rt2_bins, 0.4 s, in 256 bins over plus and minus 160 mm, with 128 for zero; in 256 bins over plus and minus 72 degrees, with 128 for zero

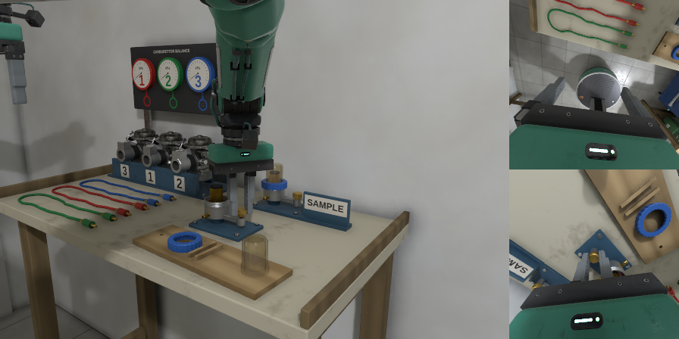R 723 -219 50, 0 0 -100, -80 59 0, 19. L 512 156 253, -1 -1 -100, 0 -100 1, 110. Camera 139 -613 296, 82 51 -24, 53 -85 0

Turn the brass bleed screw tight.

0 128 128 128 128 128 129 178 128 128 128 128 128 128 0
